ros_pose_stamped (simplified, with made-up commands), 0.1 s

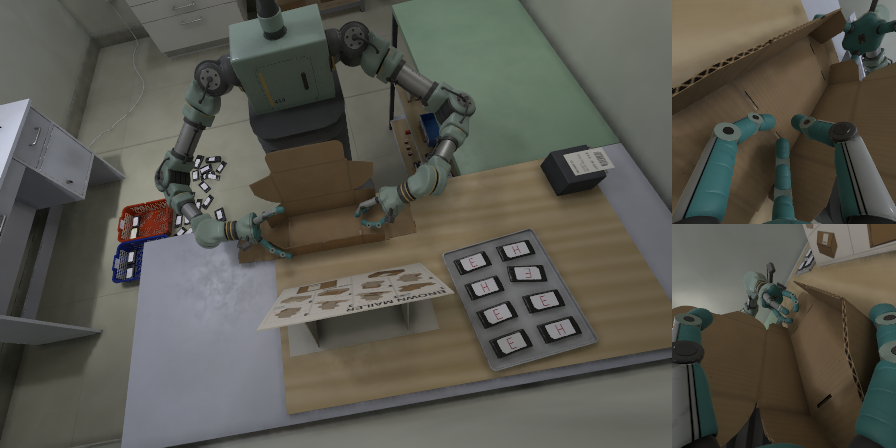R 477 -96 937, 5 99 -9, 0 -9 -100, 142, tips 0 -89 142, 86 49 136, -84 47 137. L 485 135 895, -4 -81 -58, -3 -58 82, 26, tips 0 18 147, 16 -11 147, -21 -14 149. Base. Camera 926 90 1785, -44 -4 -90, 17 98 -13
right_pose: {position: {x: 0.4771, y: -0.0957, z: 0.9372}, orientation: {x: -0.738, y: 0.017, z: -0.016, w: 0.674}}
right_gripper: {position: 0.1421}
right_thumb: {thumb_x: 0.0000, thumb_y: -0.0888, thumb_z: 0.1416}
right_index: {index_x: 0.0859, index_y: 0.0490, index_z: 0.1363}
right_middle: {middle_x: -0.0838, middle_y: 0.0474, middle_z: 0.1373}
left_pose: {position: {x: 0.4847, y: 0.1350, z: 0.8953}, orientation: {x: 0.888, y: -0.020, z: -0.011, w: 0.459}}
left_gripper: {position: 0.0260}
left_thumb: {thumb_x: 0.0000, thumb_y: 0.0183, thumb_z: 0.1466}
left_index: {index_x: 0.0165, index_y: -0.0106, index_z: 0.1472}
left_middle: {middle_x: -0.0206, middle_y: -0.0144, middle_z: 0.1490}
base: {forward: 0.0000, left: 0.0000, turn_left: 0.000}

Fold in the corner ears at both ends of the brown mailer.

right_pose: {position: {x: 0.4773, y: -0.0957, z: 0.9369}, orientation: {x: -0.738, y: 0.018, z: -0.016, w: 0.674}}
right_thumb: {thumb_x: 0.0000, thumb_y: -0.0854, thumb_z: 0.1436}
right_index: {index_x: 0.0800, index_y: 0.0461, index_z: 0.1392}
right_middle: {middle_x: -0.0778, middle_y: 0.0444, middle_z: 0.1403}
left_pose: {position: {x: 0.4765, y: 0.1955, z: 0.8933}, orientation: {x: 0.873, y: -0.020, z: -0.010, w: 0.487}}
left_gripper: {position: 0.0206}
left_thumb: {thumb_x: 0.0000, thumb_y: 0.0184, thumb_z: 0.1467}
left_index: {index_x: 0.0156, index_y: -0.0096, index_z: 0.1468}
left_middle: {middle_x: -0.0161, middle_y: -0.0101, middle_z: 0.1468}
base: {forward: 0.0001, left: 0.0001, turn_left: 0.000}
